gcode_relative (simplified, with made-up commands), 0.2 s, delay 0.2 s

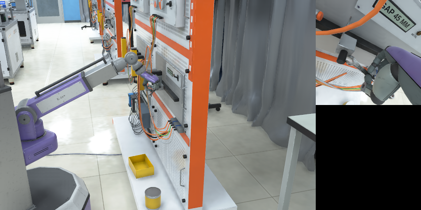R 540 -464 771, 3 2 -100, 50 -87 0, 0, tips 18 37 104, 19 57 104, 7 33 77, -8 30 70, -17 31 62. Camera -815 -1416 1356, 77 52 -37, 56 -83 -1

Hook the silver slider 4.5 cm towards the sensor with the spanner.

G91 G1 X-3.9 Y0.6 Z0.1
